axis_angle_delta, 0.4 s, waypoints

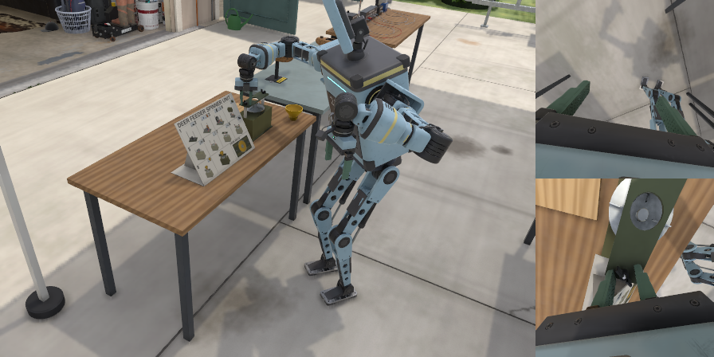R 393 -443 205, 0 0 -100, -95 30 0, 32. L 380 477 381, 0 0 -100, 0 -100 0, 110. Base. Camera 1042 1535 1134, -31 -77 -55, -94 34 5

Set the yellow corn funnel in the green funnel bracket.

right position: -0.1 0.0 1.6; rotation: -0.01 -0.11 -0.99 0.4
left position: 0.0 0.0 0.0
base: 0.0 0.0 0.0
